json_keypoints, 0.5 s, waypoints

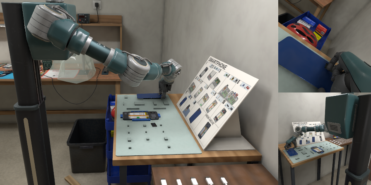R 543 193 861, -6 0 -100, 0 100 0, 28, tips 17 18 107, 16 78 108, 6 44 67, -10 41 59, -21 39 54. Base. Camera 308 -979 1306, 9 94 -33, 100 -8 2
{"arm": {"points": [549.7, 192.6, 980.4, 543.0, 169.0, 860.5, 542.8, 217.0, 860.7], "thumb": [17.1, 17.9, 107.1], "index": [15.8, 78.2, 108.0], "middle": [6.4, 43.7, 66.8], "ring": [-9.5, 40.9, 59.0], "little": [-21.3, 39.5, 54.0]}, "base": [0.0, 0.0, 0.000]}

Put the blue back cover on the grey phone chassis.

{"arm": {"points": [547.6, 184.6, 1002.3, 540.9, 168.1, 882.4, 540.8, 201.8, 882.5], "thumb": [16.3, 27.6, 104.1], "index": [17.9, 65.5, 103.9], "middle": [6.4, 44.8, 63.2], "ring": [-10.1, 42.0, 56.8], "little": [-21.4, 41.2, 51.0]}, "base": [-0.1, -0.1, 0.000]}
